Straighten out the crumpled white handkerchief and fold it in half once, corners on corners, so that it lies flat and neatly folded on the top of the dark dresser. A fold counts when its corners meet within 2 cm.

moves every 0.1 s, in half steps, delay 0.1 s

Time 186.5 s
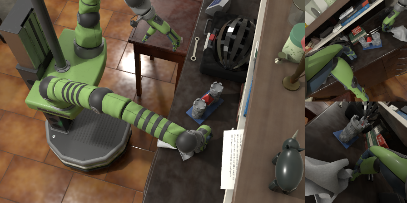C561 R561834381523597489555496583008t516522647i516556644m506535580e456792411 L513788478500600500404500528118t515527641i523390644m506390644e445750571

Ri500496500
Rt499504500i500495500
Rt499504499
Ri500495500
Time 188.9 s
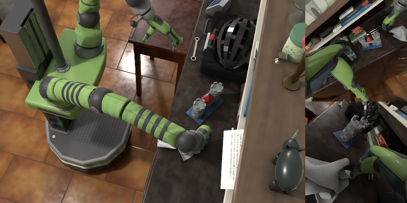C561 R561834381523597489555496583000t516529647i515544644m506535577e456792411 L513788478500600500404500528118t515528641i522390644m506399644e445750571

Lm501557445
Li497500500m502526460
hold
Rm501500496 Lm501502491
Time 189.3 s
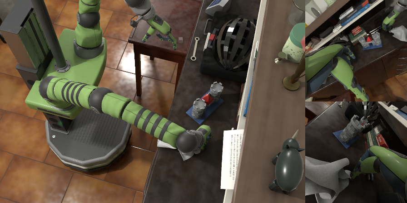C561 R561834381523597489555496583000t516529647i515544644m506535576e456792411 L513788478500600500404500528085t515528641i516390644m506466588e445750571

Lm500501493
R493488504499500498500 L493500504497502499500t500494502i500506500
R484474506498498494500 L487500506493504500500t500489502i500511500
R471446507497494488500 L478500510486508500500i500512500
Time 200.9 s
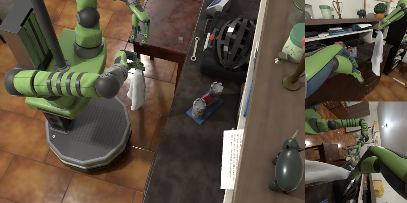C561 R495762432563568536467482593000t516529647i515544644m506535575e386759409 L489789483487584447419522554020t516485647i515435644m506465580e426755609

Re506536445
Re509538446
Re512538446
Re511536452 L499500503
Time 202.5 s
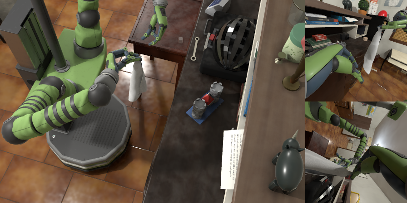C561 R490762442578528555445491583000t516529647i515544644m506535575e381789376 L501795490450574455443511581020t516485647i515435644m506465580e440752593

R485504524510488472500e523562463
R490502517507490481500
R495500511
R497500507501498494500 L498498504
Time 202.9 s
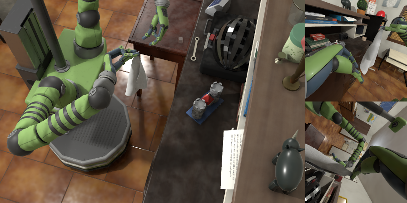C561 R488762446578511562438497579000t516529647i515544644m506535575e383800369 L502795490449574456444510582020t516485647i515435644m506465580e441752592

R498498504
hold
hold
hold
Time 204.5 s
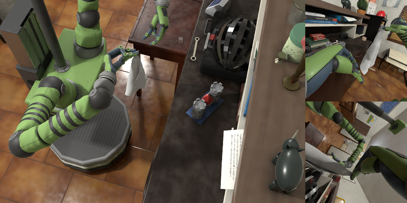C561 R487762447578508562437498578000t516529647i515544644m506535575e384801369 L502795490449574456444510582020t516485647i515435644m506465580e441752592

hold
hold
hold
hold
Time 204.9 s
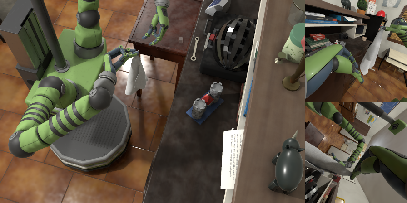C561 R487762447578508562437498578000t516529647i515544644m506535575e384801369 L502795490449574456444510582020t516485647i515435644m506465580e441752592

hold
hold
hold
hold
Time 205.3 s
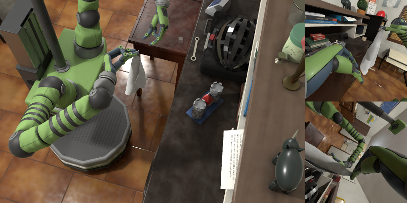C561 R487762447578508562437498578000t516529647i515544644m506535575e384801369 L502795490449574456444510582020t516485647i515435644m506465580e441752592

hold
hold
hold
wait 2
R497498502501506502500 L494496502500496500500
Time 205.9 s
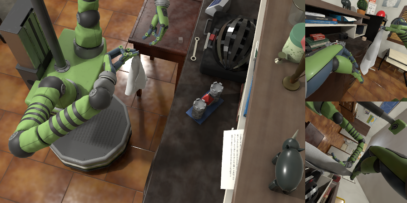C561 R487762447578508562437498578000t516529647i515544644m506535575e384801369 L502795490449574456444510582020t516485647i515435644m506465580e441752592

R497496502502512506500 L489492502500490500500
R495494503505522511500 L482486502501482502500
R493490504508532516500 L475480502501474502500
R495490503509538518500 L472478502501468502500
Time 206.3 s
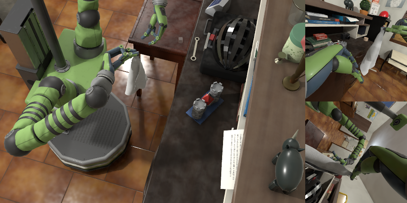C561 R488761446582511556444494583000t516529647i515544644m506535575e380800369 L500794489451573453438510578020t516485647i515435644m506465580e439752594

R495488503509540518500 L469476501501466502500
R495488503511542517500 L471476500501466502500
R498488504512542518500e422452552 L471476500501466502500m501502501
R498488504512542518500 L470476498501466502500
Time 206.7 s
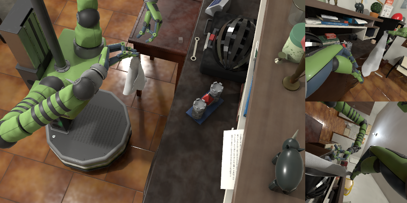C561 R488760445592517535467484593000t516530647i515545645m506535575e367794375 L496790489460573445424508564020t516485647i515435644m506465580e433754604

R498488504511540519500i506469481m500500496 L471474500501466502500
R498490504508534516500 L476478500500470500500
R499492503506528513500e471478529 L480482499500476500500
R499494503504522509500e499504496 L483486500500480500500
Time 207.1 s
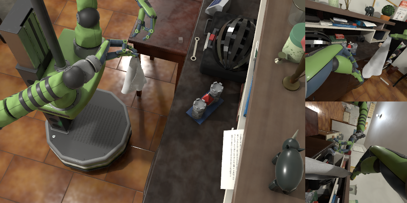C561 R488759444595526515492476597000t516530647i515545645m506535575e356785386 L492786488471573438413507549020t517485647i515435644m507465580e428756610

R498494501506520508500e524526467 L484488498503482501500
R498494501506520508500e541538453 L484488498503484501500
R498492501506520508500e555542449 L486488500501484502500
R499492503506522508500e566540451 L486488500500484500500
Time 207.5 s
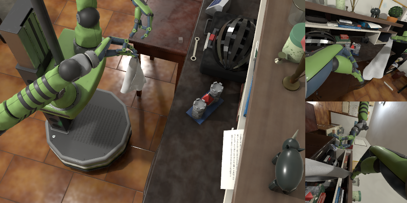C561 R488758444595531504505473596000t516530647i515545645m506536575e358787383 L490784488478574436408506539020t517485647i515435644m507465580e425756612

R501492502506522508500e575540454 L486488500500482500500
R501490502507526510500e595540455 L483486500501480502500
R503488501508528512500e614536462 L480484499501478502500
R503486498509534513500e622524473 L477480498501474502500
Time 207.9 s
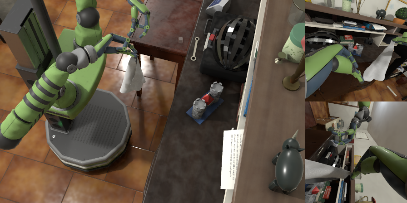C561 R488758444593537493519471594000t516530647i515545645m506536575e370795374 L487782487484574434404505529020t517485647i515435644m507465580e422757613

R503486498510538515500e599498496 L474478498501472502500
R504484499511542517500e552464520 L474478498501472502500
R503486501512544518500e506436542 L478482500500476500500
R502486503511544519500 L484486501500482500500
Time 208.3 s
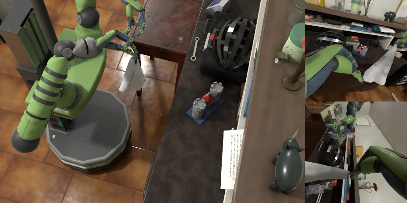C561 R489756442585546476542468585000t516530647i515545645m506536575e388796372 L484779486494574433401504513020t517485647i515435644m507465580e418756612

R504486502511542519500 L489492502
R506486501509542518500
R507488500509542518500e492428563
R506488501509542518500e507434560
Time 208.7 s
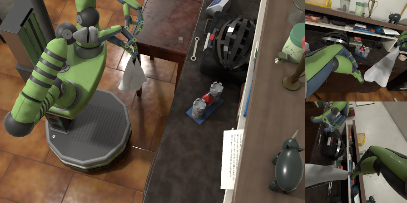C561 R489755441571558459565469569000t516531647i515545645m506536575e384782381 L483778486498574433400504507020t517485647i515435644m507465580e417756612

R506488498511542519500e520442559
R506488498511542519500e524444561
R506488498511542519500
R506488498509542518500
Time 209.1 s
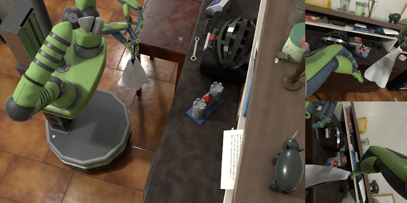C561 R489754439552568448584474548000t516531647i515545645m506536575e387771392 L483778486498574433400504507020t517485647i515435644m507465580e417756612

R508488497509542518500e508444579
R507488496509542518500e506446585
R508488494509542518500
R508488494509542518500t501533494
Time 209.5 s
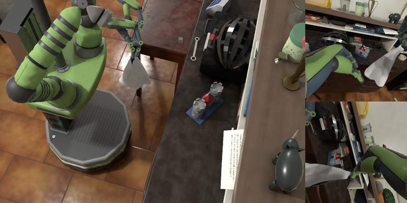C561 R489752438529576442595481524000t516531647i515546645m506536575e388762405 L483778486498574433400504507020t517485647i515435644m507465580e417756612

R508488494511540519500m501500496
R507488493512540518500
R506488491511542517500i507467480
R506488491511542517500t501534494m500500496e519468661
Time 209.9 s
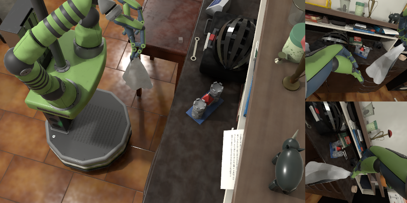C561 R490751437506582443600492499000t516531646i515546645m507536574e386751428 L483778486498574433400504507020t517485647i515435644m507465580e417756612

R507488493509542518500i507466479e547482642
R511490491509540518500
R511492491509540518500m500500496
R509492489509540518500
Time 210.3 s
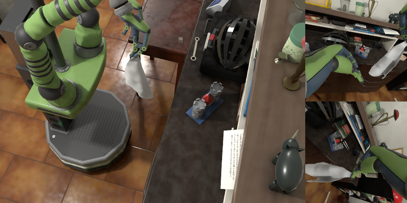C561 R490749436483585450596504473000t516532646i515546645m506536573e392747454 L483778487498574433400504507020t517485647i515435644m507465580e417756612

R507492488509540518500
R507494488509538518500m500500496
R506496491507530514500i507465479
R503496493505520511500
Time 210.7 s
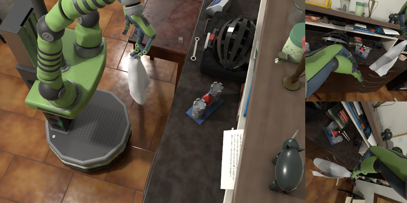C561 R490748435464585462587516452000t516532646i515546646m506537572e409750466 L483778487498574433400504507020t517485647i515435644m507465580e417756612

R499498496503510505500m501500496
R496498498t501534494
R496498498500502500500
hold
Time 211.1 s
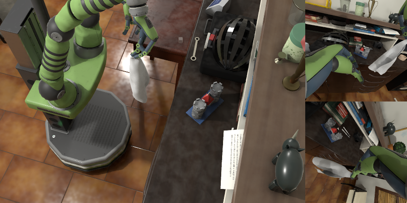C561 R490748434459584466583519447000t516532646i515546646m507537570e417752467 L483778487498574433400504507020t517485647i515435644m507465580e417756612

R497498499m500500497
hold
hold
hold
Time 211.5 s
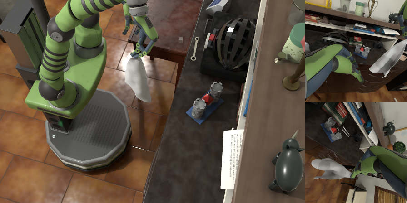C561 R490748434458584466583519447000t516532646i515546646m507537570e418752468 L483778487498574433400504507020t517485647i515435644m507465580e417756612

R496498498m500500497 L496500498
hold
hold
R496500498
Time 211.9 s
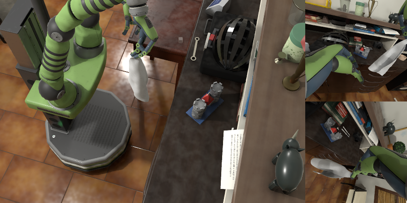C561 R490748434458584466583519447000t516532646i515546646m506537569e418752467 L483778486498574433400504507020t517485647i515435644m507465580e417756612

hold
hold
hold
hold
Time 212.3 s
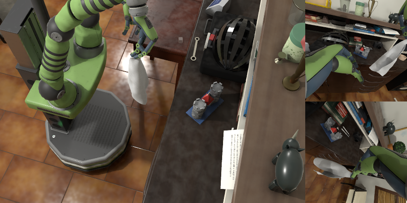C561 R490748434458584466583519447000t516532646i515546646m506537569e417752467 L483778486498574433400504507020t517485647i515435644m507465580e417756612

hold
hold
hold
hold
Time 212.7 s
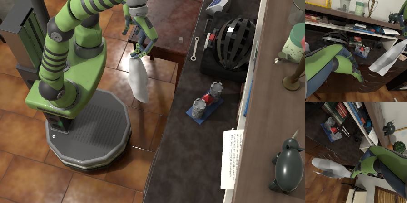C561 R490748434458584466583519447000t516532646i515546646m506537569e417752467 L483778486498574433400504507020t517485647i515435644m507465580e417756612

hold
hold
hold
hold
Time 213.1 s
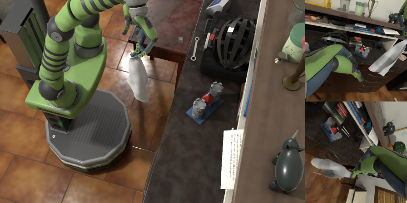C561 R490748434458584466583519447000t516532646i515546646m506537569e417752467 L483778486498574433400504507020t517485647i515435644m507465580e417756612

hold
hold
hold
hold
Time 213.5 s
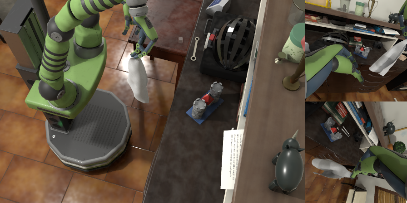C561 R490748434458584466583519447000t516532646i515546646m506537569e417752467 L483778486498574433400504507020t517485647i515435644m507465580e417756612

hold
hold
hold
hold
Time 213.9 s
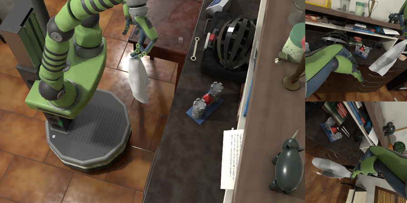C561 R490748434458584466583519447000t516532646i515546646m506537569e417752467 L483778486498574433400504507020t517485647i515435644m507465580e417756612

hold
hold
L500506483500502500500t498497500i500503500
L504514463498506501500t498498500i500502500m500501500
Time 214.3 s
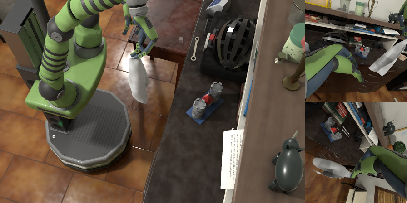C561 R490748434458584466583519447000t516532646i515546646m506537569e417752467 L483778486498574433400504507020t517485647i515435644m507465580e417756612

L512530429498514504500t498497500i500503499m500501497
L517540404496520505500t498496500i500501500m500501501
L520548386494522506500t499497500i500502499m500501500
L517550382492522506500t499499500i500500501m500502502
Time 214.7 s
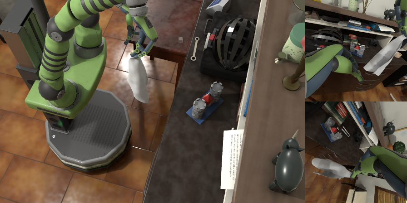C561 R490748434458584466583519447000t516532646i515546646m506537569e417752467 L485783474490573433401502516017t516483647i515438643m506465580e424753605

L508544398493516504500t499499500i500501500m500502501
L499536419t499497500i500502500m500501498
L490526435t499500500i499500500m500501500
L485524442t499497500i500503499m501501499
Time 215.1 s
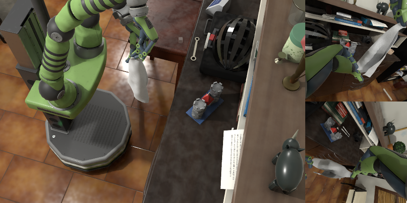C561 R490748434458584466583519447000t516532646i515546646m506537569e417752467 L486791457482571432403500524016t516483647i515439643m506465580e435751592

L488520453t499499500i500499501m500501501
L489514466t499497500i501502500
L492506481t499494500i501504499m500501498
Lt499498500i500499500m500501501
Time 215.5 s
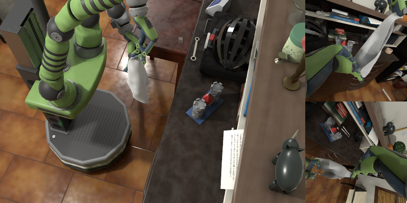C561 R490748434458584466583519447000t516532646i515546646m506537569e417752467 L484794449483571431403500524015t516482647i516439644m506465580e439750586

L496500498
hold
hold
hold
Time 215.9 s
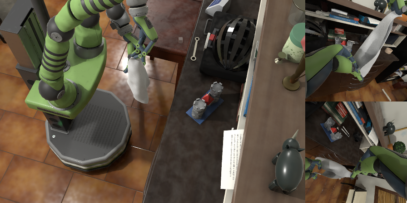C561 R490748434458584466583519447000t516532646i515546646m506537569e417752467 L484794448483571431403500524015t516481647i516438644m506465580e440750585

hold
hold
L499498503
hold
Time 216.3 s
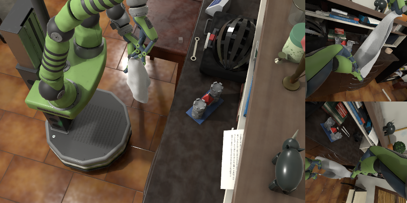C561 R490748434458584466583519447000t516532646i515546646m506537569e417752467 L484794448483571431403500524015t516481647i516438644m506465580e440750585

hold
hold
hold
hold
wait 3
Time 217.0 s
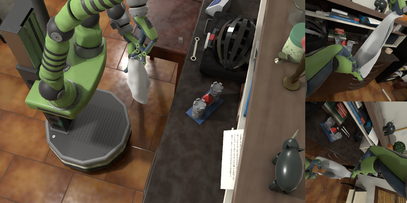C561 R490748434458584466583519447000t516532646i515546646m506537569e417752467 L484794449483571431403500524015t516481647i516438644m506465580e440750585

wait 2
L494498499t499496500i500504500
L492500496i500505500
L487500492
L485502488t498496500i499505500
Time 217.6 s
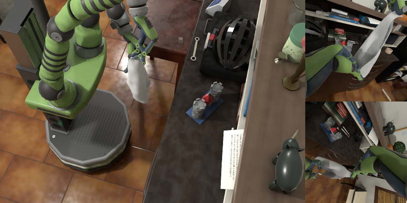C561 R490748434458584466583519447000t516532646i515546646m506537569e417752467 L484794448483571431403500524012t516480647i516441644m506465580e440750585

L488502489i499505500
L489502491t499496500i500505500
Li500506500
Lt499497500i500506500
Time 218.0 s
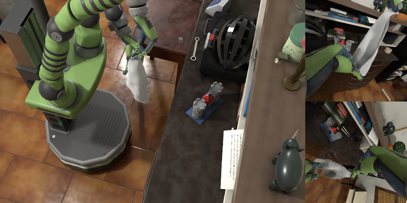C561 R490748434458584466583519447000t516532646i515546646m506537569e417752467 L482795446483571431403500524007t516478647i515446644m506465580e440750584

Lt499497500i500506500
Lt499497499i500506499
Lt499497499i500506499
Lt499496500i500506500
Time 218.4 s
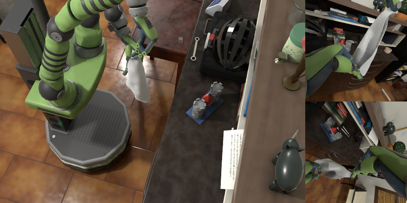C561 R490748434458584466583519447000t516532646i515546646m506537569e417752467 L482795446483571431403500524002t516476647i515453644m506465580e440750583

Lt499495499
Lt499495500i500503500
Li500503499
Lt499499500
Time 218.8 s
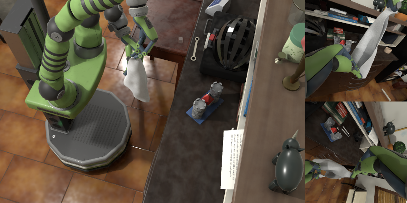C561 R490748434458584466583519447000t516532646i515546646m506537569e417752467 L482795446483571431403500524000t516473646i515456645m506465580e440750583

Lt500487499i503514493m501501498
Lt501475498i505524486m501500496
Lt501465495i506531480
Lm500500496
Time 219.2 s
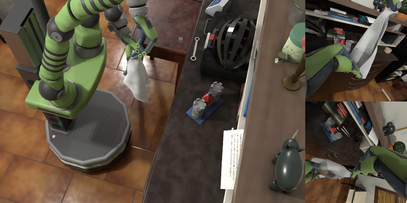C561 R490748434458584466583519447000t516532646i515546646m506537569e417752467 L482795446483571431403500524000t516473646i516457645m507465579e440750583

Li506531481m500500496
Lt501466496m500500496
Lm500500496
hold
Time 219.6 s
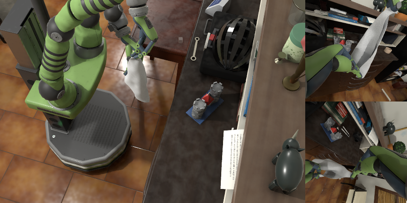C561 R490748434458584466583519447000t516532646i515546646m506537569e417752467 L482795446483571431403500524000t516472646i515457644m506465577e440750583

Lt501466495
Lm501500496
hold
hold
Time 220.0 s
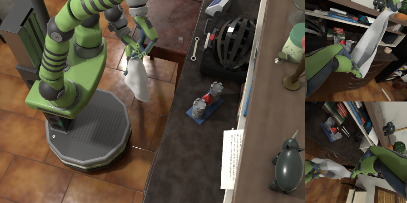C561 R490748434458584466583519447000t516532646i515546646m506537569e417752467 L482795446483571431403500524000t516472647i515457644m506464576e440750583

Lm500500496
hold
hold
hold
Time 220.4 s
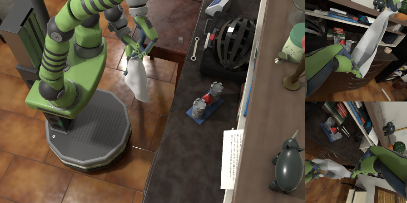C561 R490748434458584466583519447000t516532646i515546646m506537569e417752467 L482795446483571431403500524000t516472647i515457644m506464576e440750583

Lm501500496
hold
hold
hold
Lm500500496
hold
hold
hold
Lm500500496
hold
hold
Lm501500496
hold
hold
Lm500500496
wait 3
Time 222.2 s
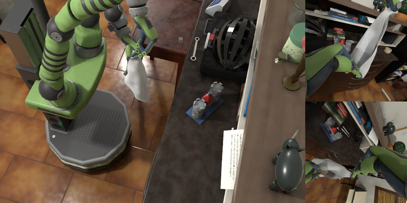C561 R490748434458584466583519447000t516532646i515546646m506537569e417752467 L482795446483571431403500524000t516472647i515457644m506463571e440750583

Lm500500496
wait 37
Lm501500497
hold
hold
hold
hold
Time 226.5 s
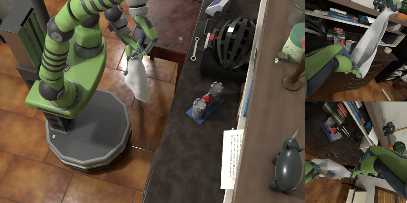C561 R490748434458584466583519447000t516532646i515546646m506537569e417752467 L482795446483571431403500524000t516472647i515457644m507463569e440750583

hold
hold
hold
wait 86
Re504502507
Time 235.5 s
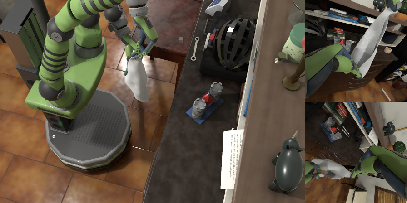C561 R490748434458584466583519447000t516532646i515546646m506537569e417752467 L482795446483571431403500524000t516472647i515457644m507463569e440750583

Re507504517
Re508506526
Re510508529
Re510508529
